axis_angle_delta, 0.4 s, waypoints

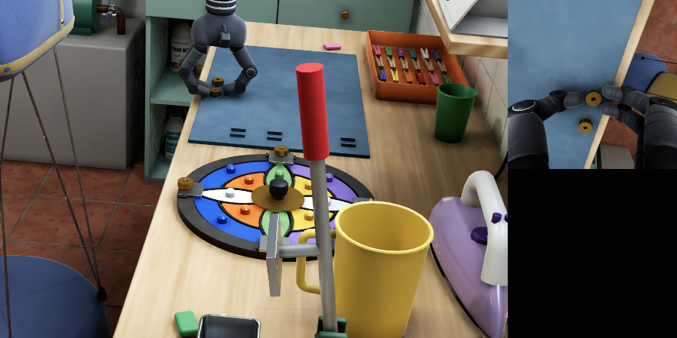R 531 8 854, -1 0 -100, -95 -31 1, 27, tips 0 -26 159, 15 24 160, -15 24 160. Base. Camera 869 -1579 1522, -14 88 -46, 98 19 7

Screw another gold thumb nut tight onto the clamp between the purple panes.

position: 0.0 0.0 -0.1; gripper: 1.9; thumb: 0.0 0.6 0.0; index: 0.0 -0.5 0.0; middle: 0.0 -0.5 0.0
base: 0.0 0.0 0.0
